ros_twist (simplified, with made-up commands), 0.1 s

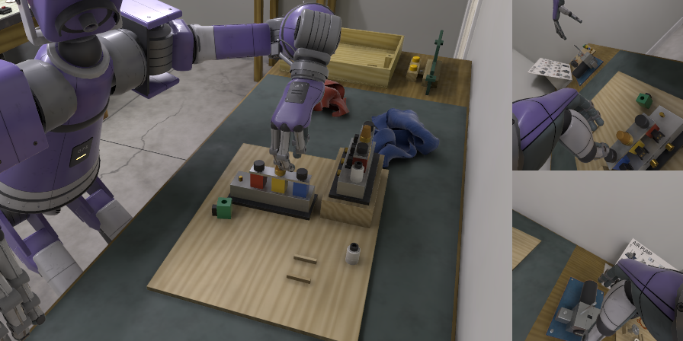R 416 -375 248, 0 0 -100, 100 0 0, 96, tips 15 -12 123, 21 106 124, 4 106 125, -13 107 122. L 467 131 135, 13 0 -99, -9 100 -1, 29, tips 15 -25 125, 24 -69 125, 7 -69 125, -10 -42 60. Base. Camera 790 -485 603, -44 68 -58, 84 55 0

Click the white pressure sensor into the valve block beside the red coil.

right_twist: {linear: {x: 0.000, y: 0.000, z: 0.000}, angular: {x: 0.00, y: 0.00, z: 0.00}}
right_gripper: {position: 0.096}
right_thumb: {thumb_x: 0.000, thumb_y: 0.000, thumb_z: 0.000}
right_index: {index_x: 0.000, index_y: 0.000, index_z: 0.000}
right_middle: {middle_x: 0.000, middle_y: 0.000, middle_z: 0.000}
right_ring: {ring_x: 0.000, ring_y: 0.000, ring_z: 0.000}
left_twist: {linear: {x: 0.224, y: -0.079, z: -0.053}, angular: {x: -0.01, y: 0.18, z: -0.02}}
left_gripper: {position: 0.030}
left_thumb: {thumb_x: 0.000, thumb_y: 0.000, thumb_z: 0.000}
left_index: {index_x: 0.000, index_y: 0.000, index_z: 0.000}
left_middle: {middle_x: 0.000, middle_y: 0.000, middle_z: 0.000}
left_ring: {ring_x: 0.000, ring_y: 0.000, ring_z: 0.000}
cmd_vel: {linear: {x: 0.000, y: 0.000}, angular: {z: 0.00}}
